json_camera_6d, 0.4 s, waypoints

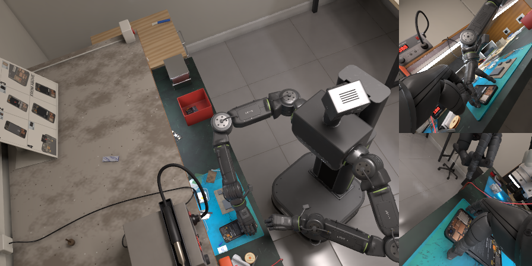R 220 395 1657, 16 50 85, 42 75 -52, 81, tips 13 -13 103, 18 89 104, 3 92 104, -10 92 101, -24 89 84. L 290 377 1575, -48 36 80, 87 35 36, 0, tips 18 -37 68, 15 -38 104, 5 -37 63, -8 -34 56, -19 -32 50. Base. Camera 1657, -16 -50 -85
{"right": {"position": [0.220, 0.395, 1.657], "rotation": [0.892, -0.442, 0.092, 0.423, 0.745, -0.516], "gripper": 0.081, "thumb": [0.013, -0.013, 0.103], "index": [0.018, 0.089, 0.104], "middle": [0.003, 0.092, 0.104], "ring": [-0.010, 0.092, 0.101], "little": [-0.024, 0.089, 0.084]}, "left": {"position": [0.290, 0.377, 1.575], "rotation": [0.146, -0.865, 0.480, 0.867, 0.345, 0.360], "gripper": 0.000, "thumb": [0.018, -0.037, 0.068], "index": [0.015, -0.038, 0.104], "middle": [0.005, -0.037, 0.063], "ring": [-0.008, -0.034, 0.056], "little": [-0.019, -0.032, 0.050]}, "base": [0.000, 0.000, 0.000]}

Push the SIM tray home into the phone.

{"right": {"position": [0.217, 0.385, 1.644], "rotation": [0.894, -0.439, 0.090, 0.418, 0.744, -0.521], "gripper": 0.081, "thumb": [0.013, -0.012, 0.103], "index": [0.018, 0.091, 0.104], "middle": [0.003, 0.092, 0.104], "ring": [-0.010, 0.092, 0.101], "little": [-0.024, 0.090, 0.085]}, "left": {"position": [0.290, 0.377, 1.575], "rotation": [0.146, -0.865, 0.480, 0.867, 0.345, 0.359], "gripper": 0.000, "thumb": [0.018, -0.037, 0.068], "index": [0.015, -0.038, 0.104], "middle": [0.005, -0.037, 0.063], "ring": [-0.008, -0.034, 0.056], "little": [-0.019, -0.032, 0.050]}, "base": [0.000, 0.000, 0.000]}
